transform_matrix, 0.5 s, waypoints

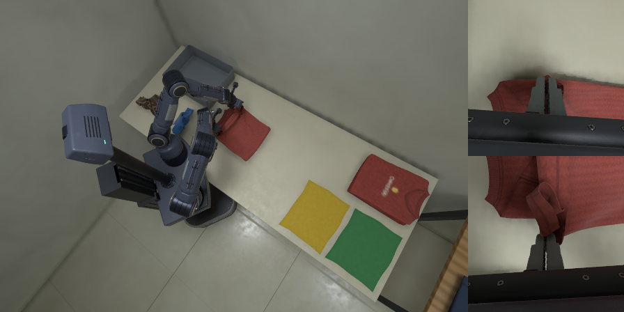R 335 166 127, 3 -5 -100, 51 -86 6, 2. L 550 282 129, 39 17 -90, 51 -86 6, 3. Base. Camera 363 -446 1341, 1 33 -94, 91 -40 -13
right matrix: 0.860 0.510 0.025 0.335 0.511 -0.858 -0.052 0.166 -0.005 0.058 -0.998 0.127; gripper: 0.002
left matrix: 0.766 0.511 0.391 0.550 0.486 -0.858 0.169 0.282 0.422 0.060 -0.905 0.129; gripper: 0.003
base: 0.000 0.000 0.000

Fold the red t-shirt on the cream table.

right matrix: 0.860 0.506 0.067 0.309 0.510 -0.853 -0.110 0.210 0.002 0.129 -0.992 0.071; gripper: 0.003
left matrix: 0.751 0.507 0.422 0.524 0.512 -0.852 0.111 0.327 0.416 0.133 -0.900 0.073; gripper: 0.004
